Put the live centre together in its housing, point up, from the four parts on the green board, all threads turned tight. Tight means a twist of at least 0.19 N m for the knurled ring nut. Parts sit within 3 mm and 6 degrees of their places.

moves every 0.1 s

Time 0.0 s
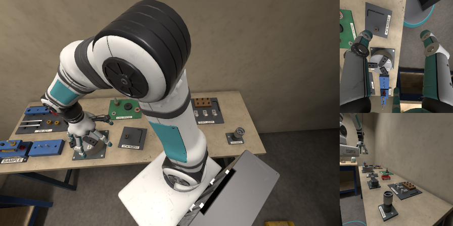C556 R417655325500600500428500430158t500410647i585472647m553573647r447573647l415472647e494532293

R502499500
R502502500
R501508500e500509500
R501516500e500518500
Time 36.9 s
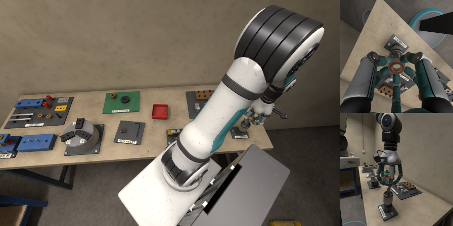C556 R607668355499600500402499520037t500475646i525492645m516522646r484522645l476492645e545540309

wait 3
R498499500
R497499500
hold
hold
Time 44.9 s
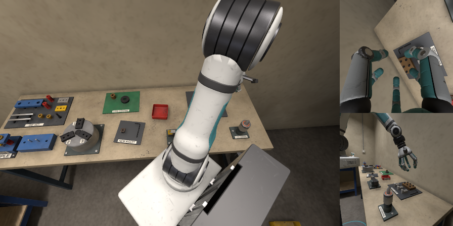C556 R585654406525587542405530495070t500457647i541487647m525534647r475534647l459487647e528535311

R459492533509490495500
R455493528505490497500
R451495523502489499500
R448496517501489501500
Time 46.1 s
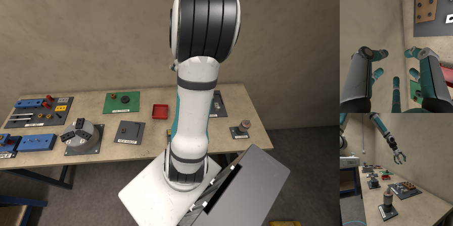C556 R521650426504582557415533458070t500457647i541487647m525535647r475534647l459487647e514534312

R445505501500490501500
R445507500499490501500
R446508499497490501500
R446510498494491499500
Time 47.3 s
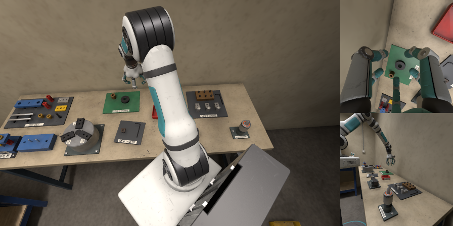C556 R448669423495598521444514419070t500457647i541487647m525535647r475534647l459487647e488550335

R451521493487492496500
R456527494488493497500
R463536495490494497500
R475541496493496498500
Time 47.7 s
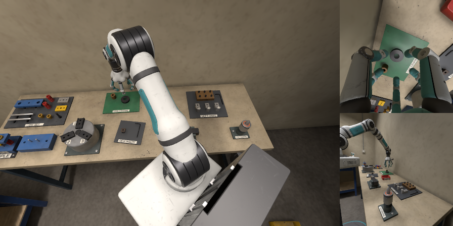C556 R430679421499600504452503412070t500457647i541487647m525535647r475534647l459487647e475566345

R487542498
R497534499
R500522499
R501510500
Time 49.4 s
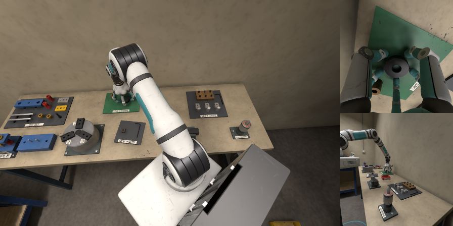C557 R426706419500600500454500411070t500457647i541487647m525535647r475534647l459487647e470581352

Rt500503500i497501500m498498500r502498500l503501500
Rt500506500i495502500m497495500r503495500l506502500
Ri495502500r503495500
Rt500506500i495502500m497495500r503495500l506502500
Rt500506500i495501500m497496500r504496500l505502500
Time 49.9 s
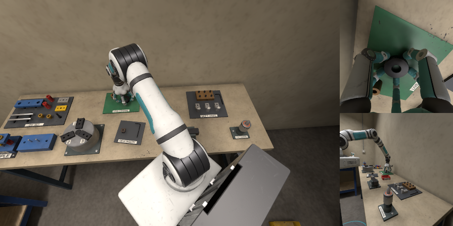C557 R426706419500600500454500411058t500463647i536489647m522530647r478530647l465489647e470581352

Rt500503499i496501499m497497499r503497499l504501499
Rt500510496i485504494m490487494r510487494l515505494
Rt500517492i476508488m484479488r515478488l525508488
R501497500t500518492i475508488m484478487r516478487l526508487
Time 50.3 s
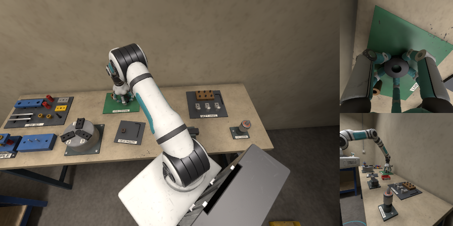C557 R426706419500600500454500411053t500466646i533490646m520528646r480528646l468489646e470581352

R501493500t500519491i474508487m483477486r517477486l527509486
R501487499t500519491i473508487r517477486
R501479499i473508486m483477486
R500473500l527509486
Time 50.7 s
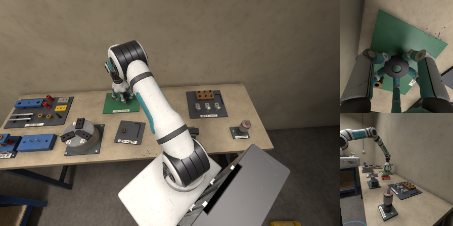C557 R426700419500600500454500411052t500466646i533490646m520528646r480528646l468489646e471577350

R501477500
R501485499
R501493499
hold
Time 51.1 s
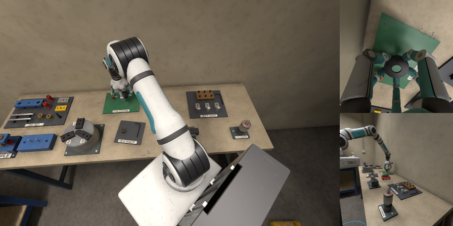C557 R426695419500600500454500411052t500466646i533490646m520528646r480528646l468489646e472574349

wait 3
R502499499
hold
R502498500
hold
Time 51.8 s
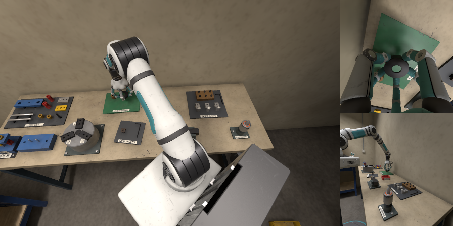C557 R426695419500600500454500411052t500466646i533490646m520528646r480528646l468489646e472574349

hold
R501498499
R501493499
R502485499
R506473500
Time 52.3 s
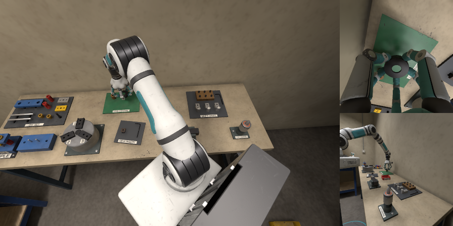C557 R426692419500600500454500411052t500466646i533490646m520528646r480528646l468489646e473572348

R512463501501500500500
R526461503506502502500
R539465504511504503500
R547471504513505503500
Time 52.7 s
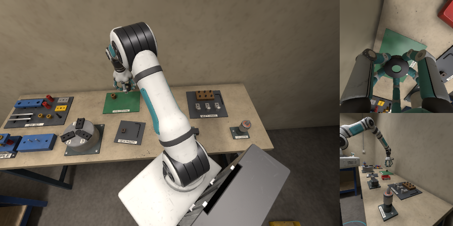C557 R437677420498600509452507413052t500466646i533490646m520528646r480528646l468489646e481558341

R549475505513505503500m483476486r516476486l527510486
R550477506512505503500
R551477506512505503500
R551478505513505503500
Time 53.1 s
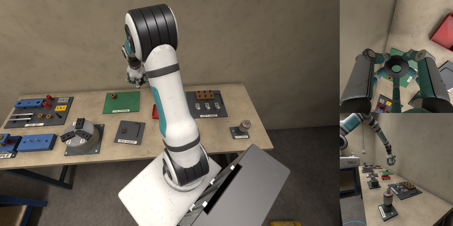C557 R458666424494596528445520419052t500466646i533490646m520528646r480527646l468490646e494545331

R551479504513505503500
R552480504513505503500
R552482503513505503500
R553484502513505503500
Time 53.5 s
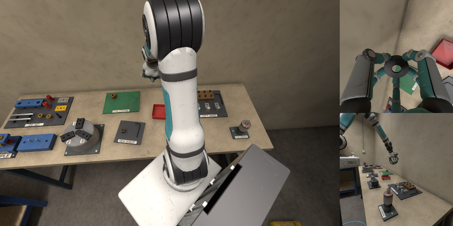C556 R480658426492588547438533429052t500466646i533490646m520528646r480527646l468490646e504538320

R554486501512505502500
R554487500507505500500
R554489499502506498500
R555491499500507497500
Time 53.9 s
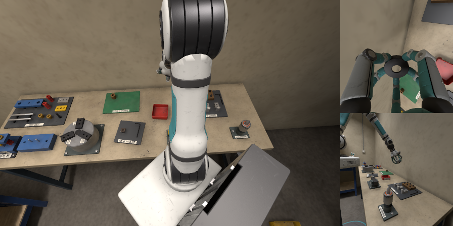C556 R500653427495582557433539437052t500466646i533490646m520528646r480527646l468490646e511535314

R555493498500507497500
R555494497500507497500
R556496495499507496500
R556498495499507496500
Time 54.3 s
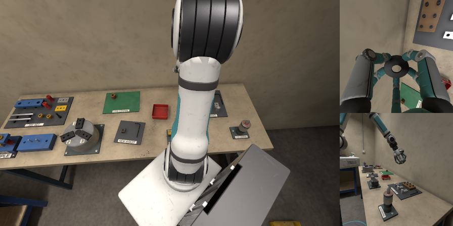C556 R527650425505582557428542445052t500466646i533490646m520528646r480527646l468490646e516534311

R555499495499507497500i473507487
R555500494499507497500
R555500493500507496500
R554500490500507496500
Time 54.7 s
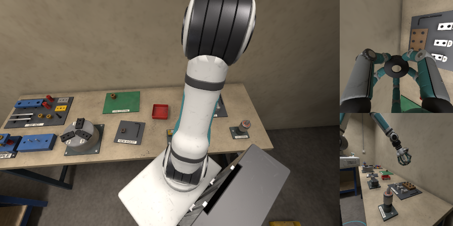C556 R552651423515582555425545452052t500466646i533490646m520528646r480527646l468490646e520535312

R553500487499507496500
R551501482499507496500
R549502477499508497500
R546503470495507500500
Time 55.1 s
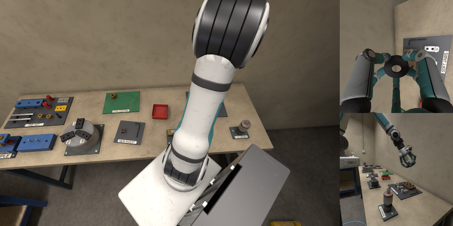C556 R574651415524582552422548460052t500466646i533490646m520528646r480527646l468490646e525535312

R542504465491507504500
R537505461489507506500
R532506457487506508500
R527506454487505508500
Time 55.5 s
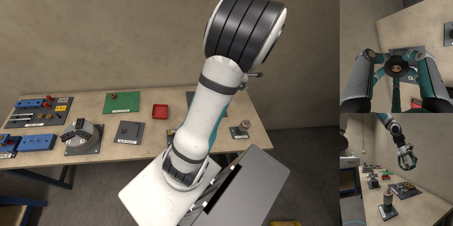C556 R591654398521591536415535461052t500466646i533490646m520528646r480527646l468490646e530535310

R523507452487505508500
R520507450488506508500
R519507450488506508500
R518508450487505508500
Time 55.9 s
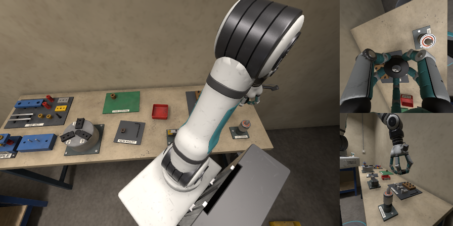C556 R600658376511598518408517464052t500466646i533490646m520528646r480527646l468490646e535536307

R518509451487505508500
R515512456489505507500
R512514465491504505500
R506515480494502503500
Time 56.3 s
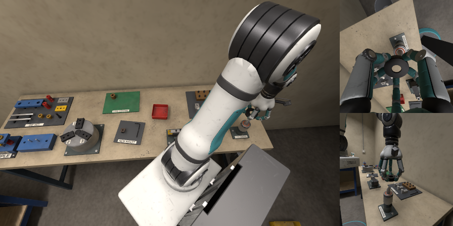C556 R606663357500600502405501469052t500466646i533490646m520528646r480527646l468490646e542538307

R502513493
R499508499
hold
Rm484476485
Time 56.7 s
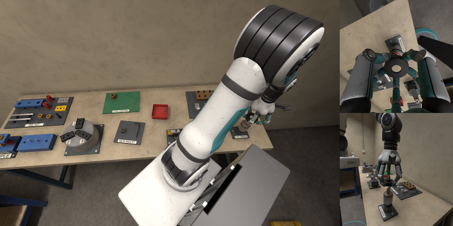C556 R607667355499600500405499469052t500466646i533490646m520528646r480527646l468490646e544539308

hold
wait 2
R498499500
R497499500
hold
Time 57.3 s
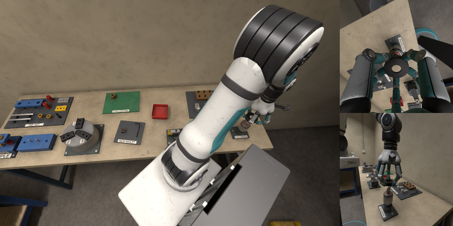C556 R606667355500600500405499469052t500466646i533490646m521527646r480527646l468490646e544539308

hold
hold
R499503500
R499508501
R499515501
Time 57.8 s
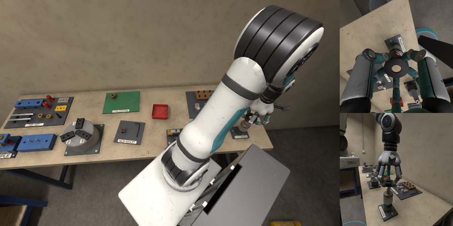C556 R606669355499600500405499469052t500466646i533490646m521527646r480527646l468490646e545540309

R499519501
R498520500
R499518500
R499514500
